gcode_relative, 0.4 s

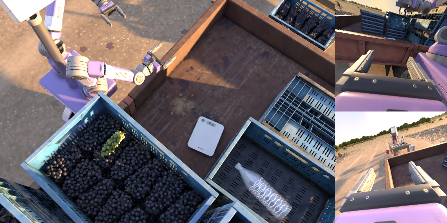R 364 -395 447, 99 -10 -8, -10 -99 -6, 94. L 447 61 255, -18 -98 -11, -98 18 4, 94. Camera -335 -914 1820, 30 21 -93, 62 -78 3

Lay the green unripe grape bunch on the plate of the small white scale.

T1 G91 G1 X0.0 Y0.1 Z36.2
T2 G91 G1 X-0.1 Y-0.1 Z36.5
